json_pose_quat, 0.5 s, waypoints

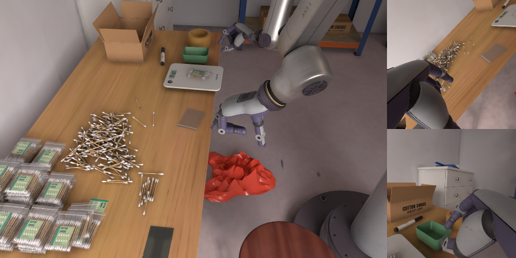R 555 -544 108, 70 -15 -70, 25 -86 44, 0, tips 17 35 136, 24 67 138, 5 37 98, -11 30 88. L 530 24 166, 2 1 -100, -94 33 -2, 71, tips 17 12 136, 28 -114 137, 6 -36 99, -11 -31 88. Camera 593 577 695, 6 -73 -68, -100 -6 -1
{"right": {"position": [0.555, -0.544, 0.108], "rotation": [0.164, 0.899, 0.205, 0.350], "gripper": 0.000, "thumb": [0.017, 0.035, 0.136], "index": [0.024, 0.067, 0.138], "middle": [0.005, 0.037, 0.098], "ring": [-0.011, 0.030, 0.088]}, "left": {"position": [0.530, 0.024, 0.166], "rotation": [0.011, -0.579, 0.815, -0.003], "gripper": 0.071, "thumb": [0.017, 0.012, 0.136], "index": [0.028, -0.114, 0.137], "middle": [0.006, -0.036, 0.099], "ring": [-0.011, -0.031, 0.088]}}

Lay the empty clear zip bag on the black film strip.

{"right": {"position": [0.563, -0.607, 0.095], "rotation": [0.074, 0.883, 0.042, 0.461], "gripper": 0.001, "thumb": [0.017, 0.035, 0.137], "index": [0.023, 0.068, 0.138], "ring": [-0.011, 0.031, 0.088]}, "left": {"position": [0.570, -0.095, 0.105], "rotation": [0.048, -0.571, 0.818, -0.052], "middle": [0.005, -0.036, 0.098]}}
